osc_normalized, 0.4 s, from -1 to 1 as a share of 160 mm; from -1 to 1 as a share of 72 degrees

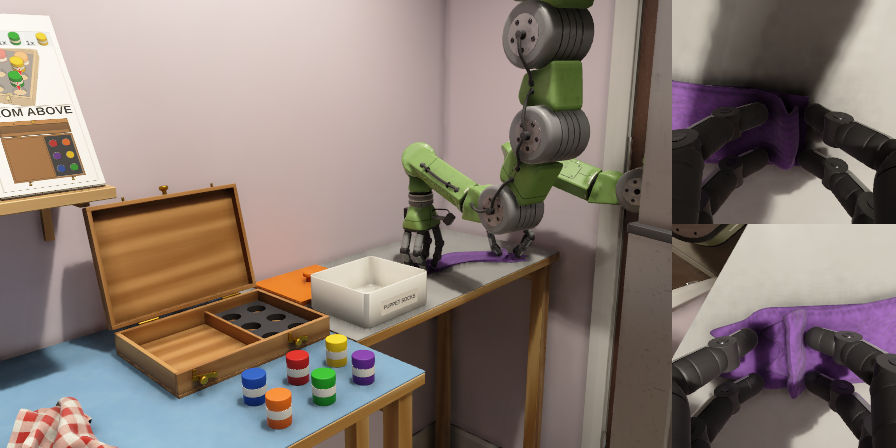R 447 -42 24, 4 6 -100, 55 83 7, 32, tips 18 -25 147, 18 23 146, -18 23 146, -18 -23 146. L 458 208 24, 2 -5 -100, -38 92 -6, 24, tips 19 21 146, 18 -19 146, -18 -19 146, -18 19 146. Base. Camera -759 970 473, 89 -39 -24, -41 -91 -3

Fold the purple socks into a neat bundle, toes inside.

[-0.012, -0.016, 0.003, 0.000, 0.000, 0.000, 0.38, 0.000, 0.007, -0.003, 0.000, -0.007, 0.004, 0.000, -0.022, -0.002, 0.000, 0.020, 0.003, -0.003, 0.013, 0.001, 0.000, 0.000, 0.000, 0.52, 0.000, -0.013, 0.000, 0.000, 0.013, -0.003, 0.000, 0.013, 0.001, 0.000, -0.016, 0.001, 0.000, 0.000, 0.000]
